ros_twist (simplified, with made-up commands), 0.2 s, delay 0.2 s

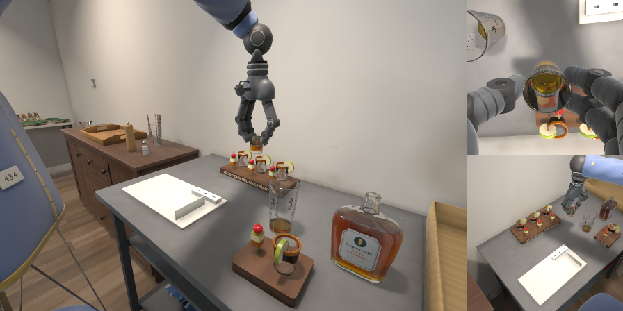R 806 -119 248, 4 1 -100, -38 92 0, 35, tips 0 -29 176, 15 28 178, -15 29 178. Base. Camera 529 -701 401, 31 90 -32, 95 -32 1

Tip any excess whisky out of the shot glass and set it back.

twist: {linear: {x: -0.097, y: 0.213, z: -0.067}, angular: {x: -0.01, y: 0.02, z: 0.04}}
gripper: {position: 0.020}
thumb: {thumb_x: 0.000, thumb_y: 0.000, thumb_z: 0.000}
index: {index_x: 0.000, index_y: 0.000, index_z: 0.000}
middle: {middle_x: 0.000, middle_y: 0.000, middle_z: 0.000}
cmd_vel: {linear: {x: 0.000, y: 0.000}, angular: {z: 0.00}}
